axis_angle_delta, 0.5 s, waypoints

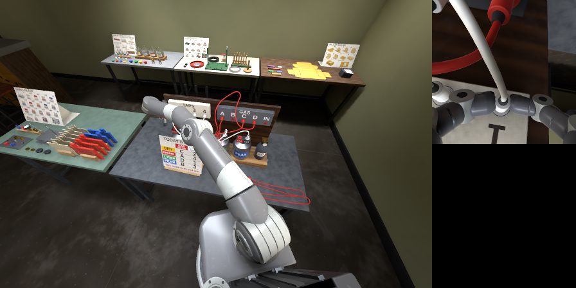R 903 279 1051, 61 -30 -73, 32 94 -12, 11, tips 0 -20 158, 30 95 176, 0 14 159, -30 94 176. Base. Camera 13 142 1729, 62 -12 -77, -19 -98 0

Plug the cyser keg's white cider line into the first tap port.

position: 1.6 -0.7 0.0; rotation: -0.43 -0.46 0.78 0.2; gripper: 0.0; thumb: 0.0 1.5 -0.8; index: 0.0 0.0 0.0; middle: 0.0 -2.2 -1.3; ring: 0.0 0.0 0.0
base: 0.0 0.0 0.0
